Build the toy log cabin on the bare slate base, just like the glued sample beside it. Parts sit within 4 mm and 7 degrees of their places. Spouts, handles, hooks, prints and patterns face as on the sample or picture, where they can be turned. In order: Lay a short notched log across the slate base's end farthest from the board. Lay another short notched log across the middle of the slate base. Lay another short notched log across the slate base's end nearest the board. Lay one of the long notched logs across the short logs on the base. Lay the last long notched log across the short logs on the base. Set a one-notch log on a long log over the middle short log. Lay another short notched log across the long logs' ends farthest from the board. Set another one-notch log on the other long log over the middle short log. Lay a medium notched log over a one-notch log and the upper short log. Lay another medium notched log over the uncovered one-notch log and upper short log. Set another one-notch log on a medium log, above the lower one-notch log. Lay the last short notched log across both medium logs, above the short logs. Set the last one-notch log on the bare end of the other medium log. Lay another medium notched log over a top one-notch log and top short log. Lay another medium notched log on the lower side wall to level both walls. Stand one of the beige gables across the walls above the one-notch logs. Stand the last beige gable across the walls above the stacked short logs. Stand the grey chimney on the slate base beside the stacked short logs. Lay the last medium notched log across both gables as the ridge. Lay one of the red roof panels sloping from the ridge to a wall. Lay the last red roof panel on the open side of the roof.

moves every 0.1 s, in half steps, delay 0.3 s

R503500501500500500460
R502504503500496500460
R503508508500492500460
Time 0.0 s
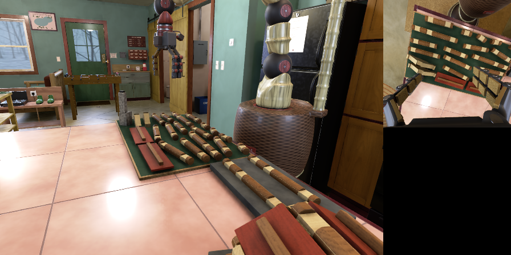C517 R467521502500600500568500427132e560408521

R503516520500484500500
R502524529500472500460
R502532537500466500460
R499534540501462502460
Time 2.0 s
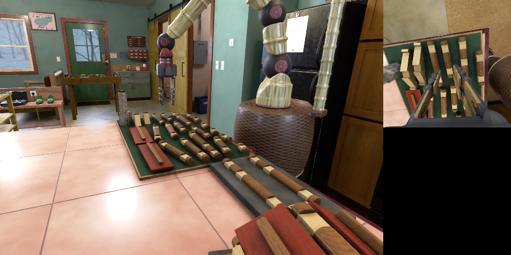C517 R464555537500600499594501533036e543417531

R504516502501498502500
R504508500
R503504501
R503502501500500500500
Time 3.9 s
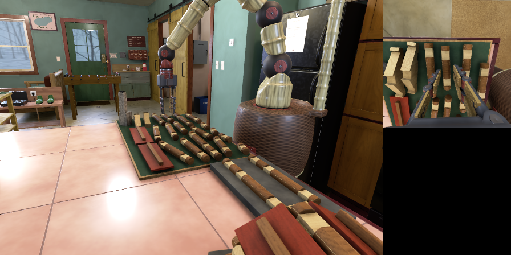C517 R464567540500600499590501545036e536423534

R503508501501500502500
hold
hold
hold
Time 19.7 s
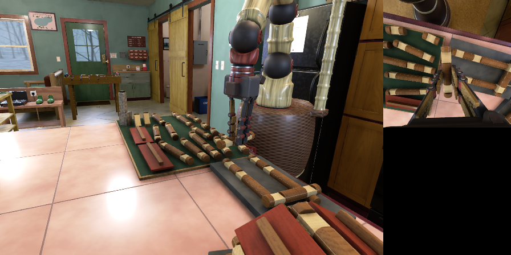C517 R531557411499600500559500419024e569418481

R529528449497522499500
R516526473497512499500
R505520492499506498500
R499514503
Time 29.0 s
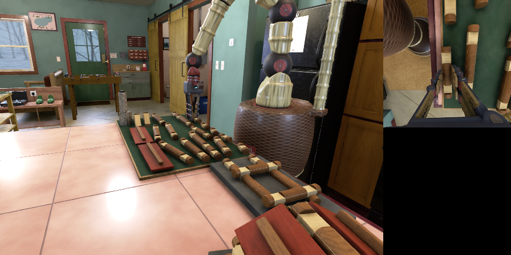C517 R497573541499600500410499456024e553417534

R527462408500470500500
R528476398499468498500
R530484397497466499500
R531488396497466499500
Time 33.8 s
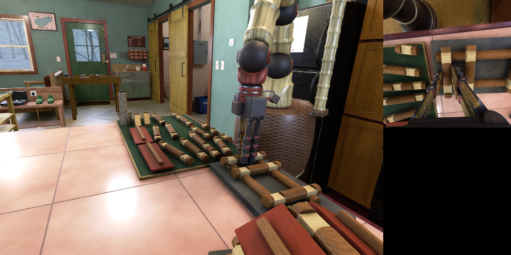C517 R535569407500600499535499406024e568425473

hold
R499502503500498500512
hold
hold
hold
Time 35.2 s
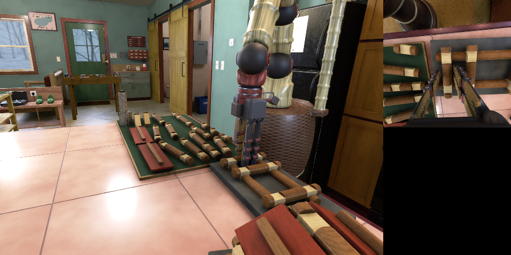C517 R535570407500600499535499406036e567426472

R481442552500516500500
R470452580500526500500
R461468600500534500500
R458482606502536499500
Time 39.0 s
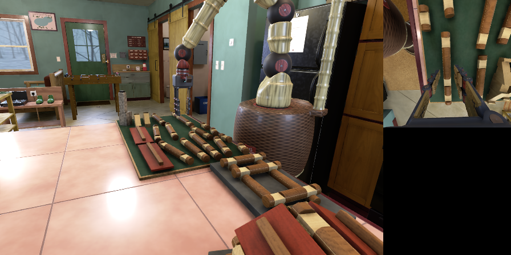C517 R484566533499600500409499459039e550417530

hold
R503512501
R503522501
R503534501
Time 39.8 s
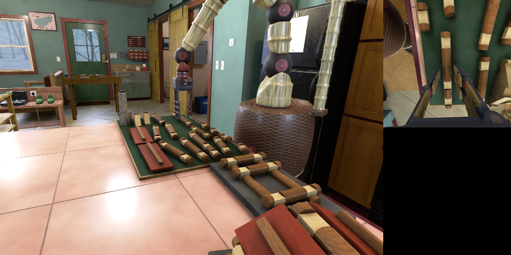C517 R484570533499600500409499459039e547419530

hold
hold
hold
hold
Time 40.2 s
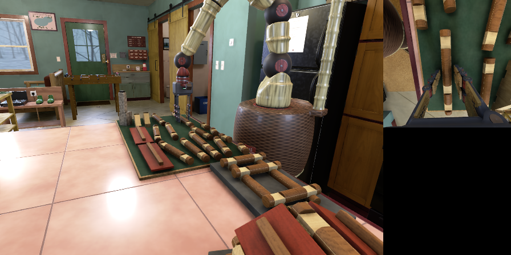C517 R484574533500600500409500459037e544421530

R502486499
R504470495
R510450478
R517442456
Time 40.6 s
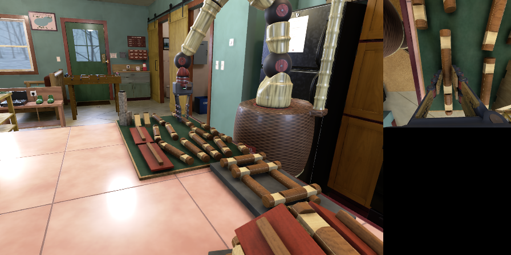C517 R484574533500600500409500459025e544421530

R524448429
R533464409
R534476399499502498500
R535482398
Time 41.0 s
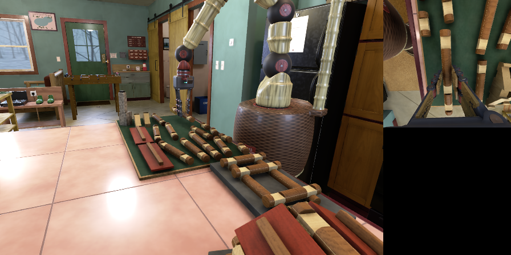C517 R485565528499600500409499459024e552416528

R535486398
R535486398
R534488396
R536490395497502499500
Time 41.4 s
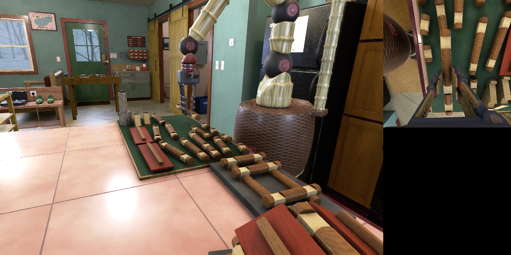C517 R492558507500600501408500460024e560412521

R536492395
R534492396
R534494396
R534496396497502499500
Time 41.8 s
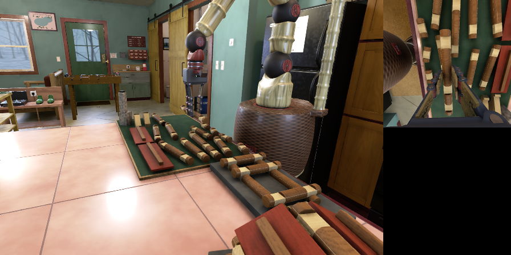C517 R499555485500600501408500460024e565411514

R534496396
R534496396
R534498396
R534498396497502499500
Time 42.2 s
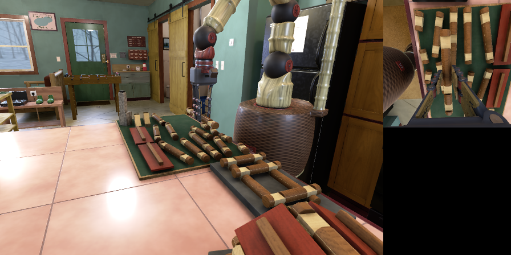C517 R507554463499600501408500461024e566412506

R534500396
R534502396
R533502397
R531504396497502499500
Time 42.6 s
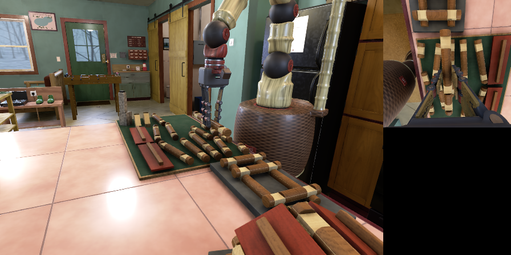C517 R514553441499600501408500462024e567414497

R533504397
R533506397
R533508397
R533512397
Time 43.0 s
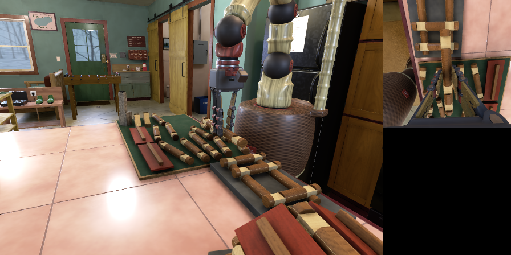C517 R522553418499600500407500463024e567418485

R532514400497502499500
R531518405
R524522421
R518528442
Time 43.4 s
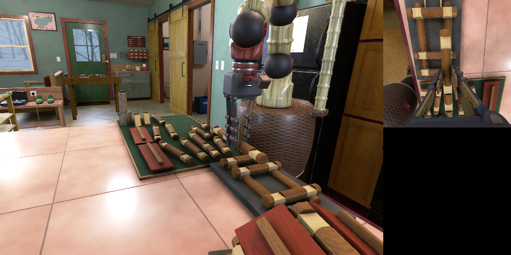C517 R529554396500600500407500463024e567424472

R510524468
R504520488
R500512500
R499508503
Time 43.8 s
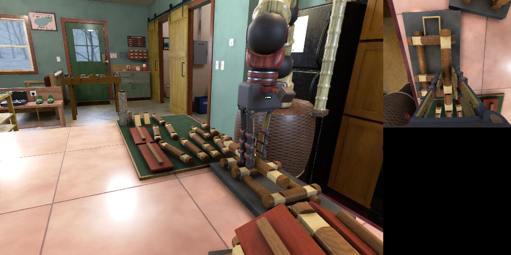C517 R535558378500600500407500464024e568432460

hold
hold
hold
hold
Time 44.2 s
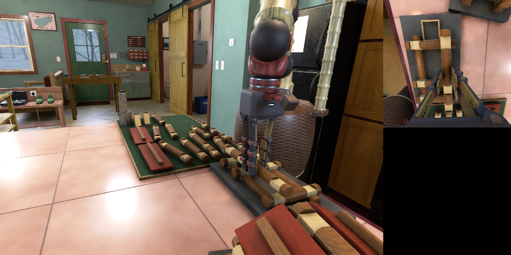C517 R535561376500600499407500464024e567434458

hold
R500500504
R500500507
hold
R499500506
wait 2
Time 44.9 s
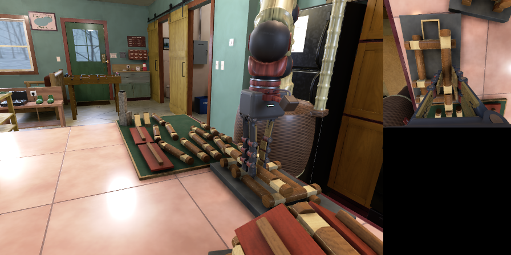C517 R535561377500600499407500464024e567434458

R500506504
R502512503500502500500
R502520503
R499520503
R499518503
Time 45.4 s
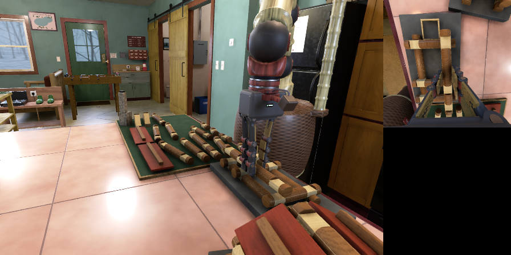C517 R535562377500600499407500464024e567434458

R499514503
hold
hold
hold
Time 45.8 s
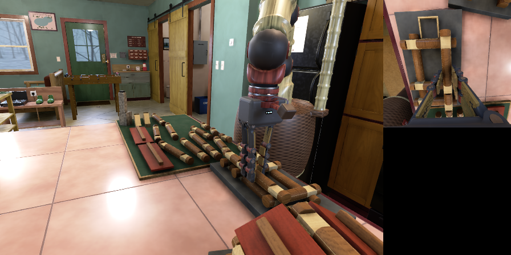C517 R535566377500600500406500465024e567436457

R500502504500500500512
hold
hold
hold
hold
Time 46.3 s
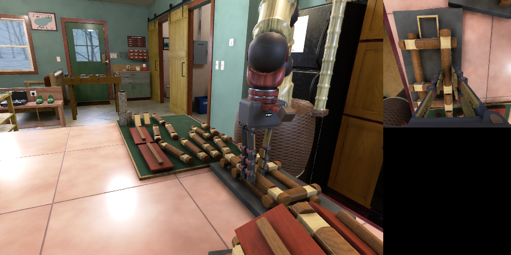C517 R535567377500600499406500465024e567436456

hold
hold
hold
R501486502
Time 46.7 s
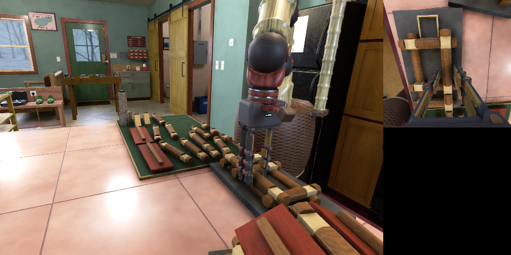C517 R535567377500600499406500465036e567436456

R500472507500500500503
R491460531
R479458560
R469464583
R465476595
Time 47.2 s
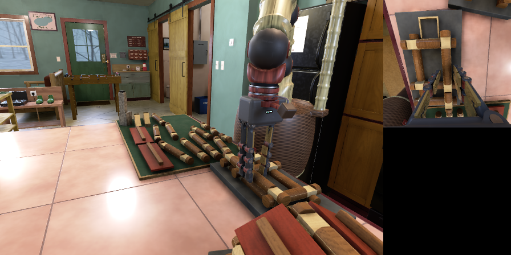C517 R535564377500600500406500465036e567435457

R461488600
R462492602
R462498602
R462498602501498502500
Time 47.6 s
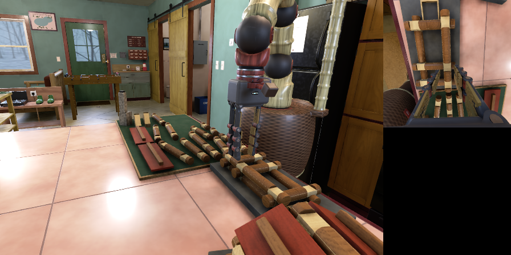C517 R529557393500600499406499465039e567426469

R462502602
R462506602
R462510602
R462514602
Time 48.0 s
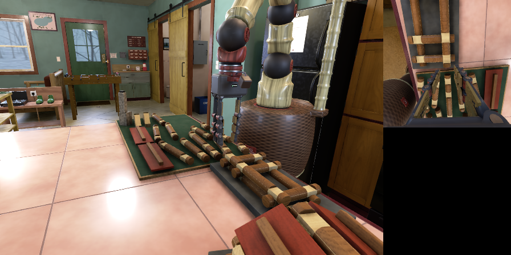C517 R521555414500600499407499464039e565420482

R463518599
R466522592
R471528575
R478532556
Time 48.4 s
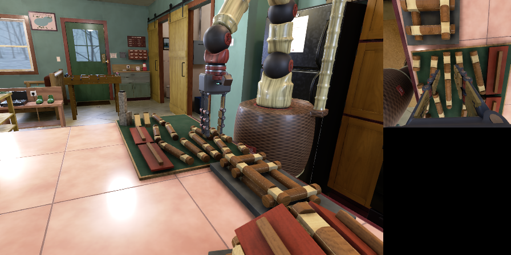C517 R512557435499600498407499464039e563417492

R489528531503498501500
R496522512
R499514503
hold
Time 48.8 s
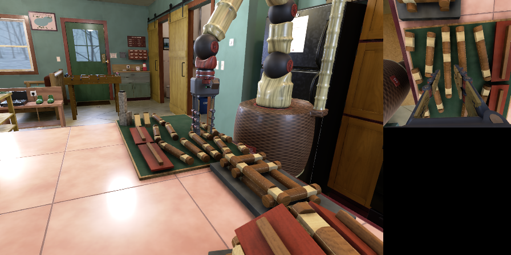C517 R506562451500600499407499464039e560417497

R502502503
hold
hold
hold
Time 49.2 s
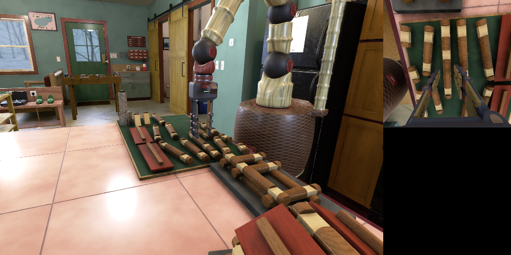C517 R505566452499600500407499463039e558418496

hold
hold
R501502502
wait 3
R501512502
R501524502
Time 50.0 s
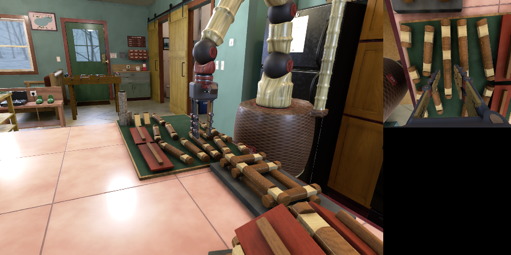C517 R505566452499600500407499463039e558419496

R501536502
R498538501500502500461
R499530503
R499518503
R502508503
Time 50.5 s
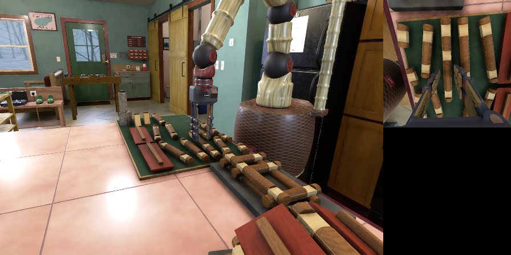C517 R505570452499600500407499463039e556421494

hold
hold
hold
hold
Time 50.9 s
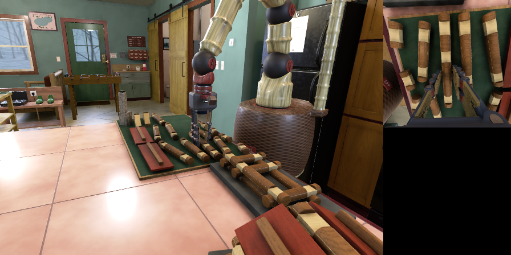C517 R505574452500600500407500464027e554423493

R501486502
R503470501500498500500
R511460491500486500500
R517462482500472500500
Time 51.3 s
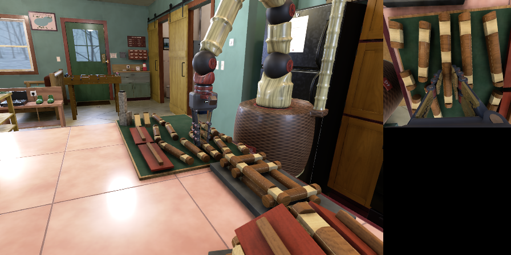C517 R505574452499600500407500464024e554423493

R520468476500464500500
R520476471500462500500
R521482473500462500500
R521486473499460498500
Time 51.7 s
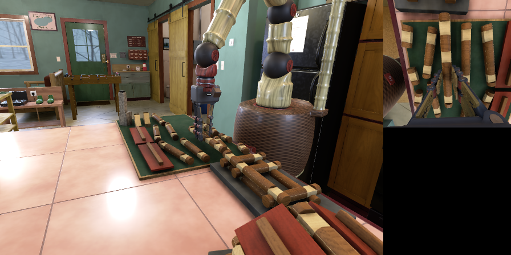C517 R507567450499600500411499455024e558419495

R522488475499460498500
R524488474499462498500
R522488475500462500500
R521490473500460500500
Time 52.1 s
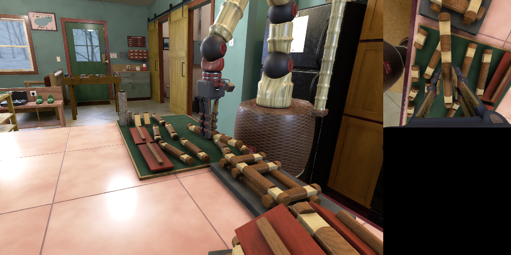C517 R512562443499600500427499431024e562417494

R521492473499460498500
R522492475499462498500
R522492475500462500500
R522492475498462501500
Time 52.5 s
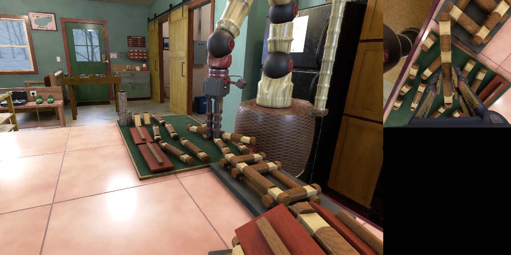C517 R517560437499600500450500413024e565417492

R522494475497462499500
R521494473499462498500
R521494473500460500500
R521494473500460500500
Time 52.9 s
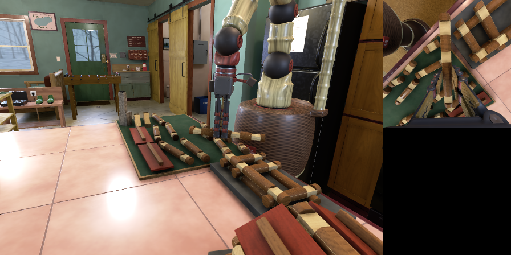C517 R521558431499600500477500403024e567416491

R522494475499462498500
R522494475499462498500
R522494475500462500500
R522496475500462500500
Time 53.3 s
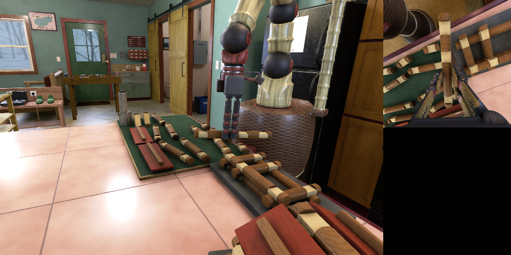C517 R526557425499600500506500400024e569417488

R522498475499460498500
R522498475499460498500
R522496475498462501500
R522496475498462501500
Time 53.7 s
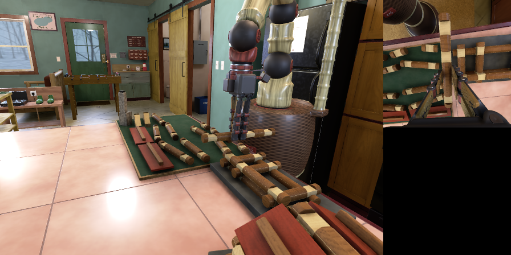C517 R531555418499600500534500406024e571417486

R522498475499462498500
R522498475499462498500
R521498473500460500500
R521498473500460500500
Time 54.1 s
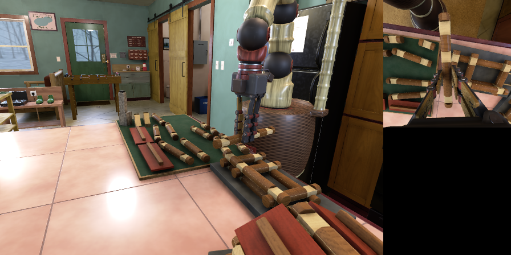C517 R535555412499600499560500420024e572417483

R522500475499462498500
R522500475497462499500
R522500475498462501500
R522500475500462500500
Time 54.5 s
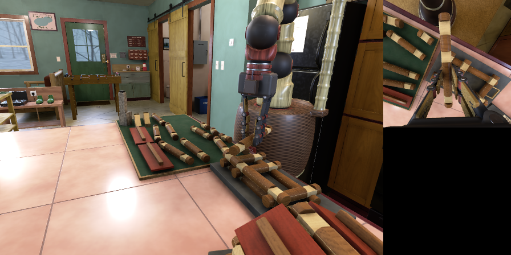C517 R540554406500600499580500441024e574419480

R522502475500462500500
R521502473499460498500
R522504475499460498500
R522504475500462500500
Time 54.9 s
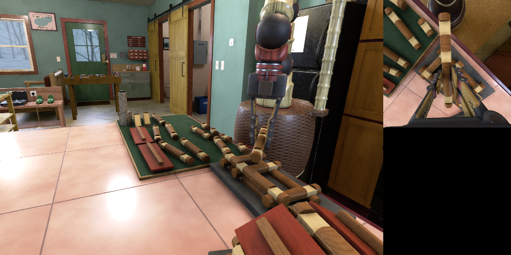C517 R545554400500600499594500465024e575420476

R522504475498462501500
R522508475498462501500
R520510476499462498500
R520512476499462498500
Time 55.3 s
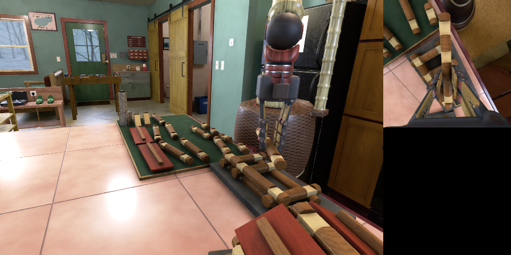C517 R549555394500600499600500494024e576422473

R518516479500468500500
R513518483498474501500
R508520490498484501500
R504518500
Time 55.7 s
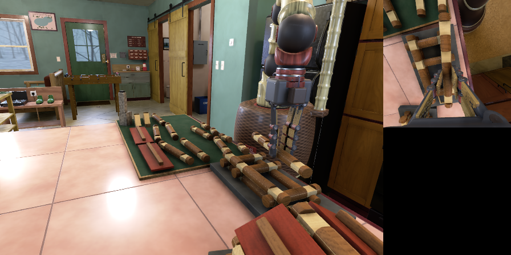C517 R554557388501600499597499522024e577424468

R502512503500498500500
R501506502
R501504502
hold
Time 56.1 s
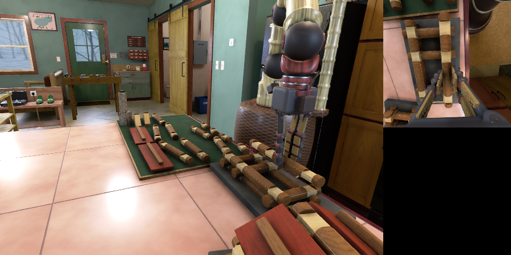C517 R556561385500600499594500535024e578427465

hold
hold
hold
hold
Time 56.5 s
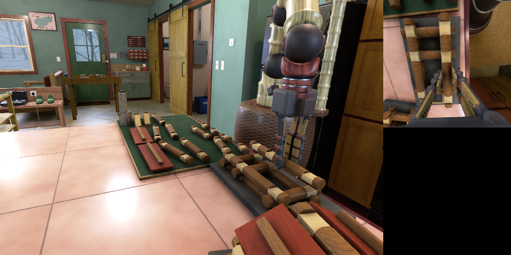C517 R556562385500600499594500535024e578427464

R499500506
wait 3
R501506502
R501512502
R500520504
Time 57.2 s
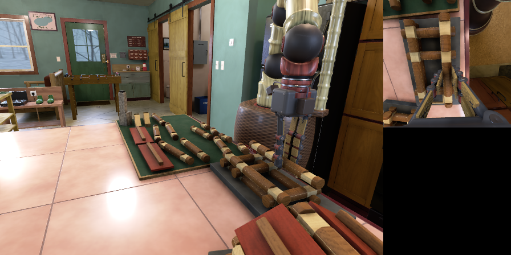C517 R556562385500600499594500535024e578427464

R500522504
R500518504
R499512503
R499506503
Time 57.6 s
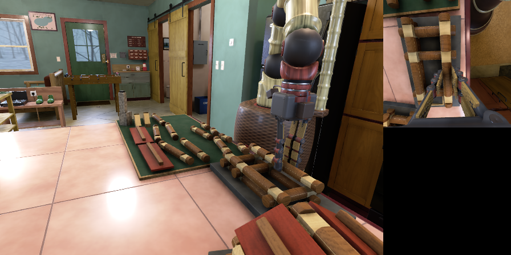C517 R556564385500600499594500535024e578428463

hold
hold
R501500502500500500512
hold
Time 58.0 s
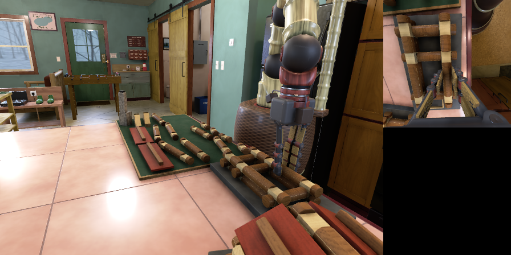C517 R556567385500600499594500535024e577429462

hold
hold
hold
hold
hold
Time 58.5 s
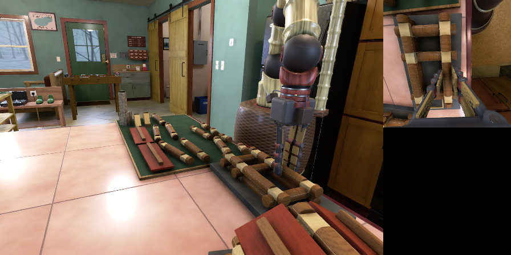C517 R556567385500600499594500535024e577429462

hold
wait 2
R500486504
R500470507500502500530
R493454530500512500500
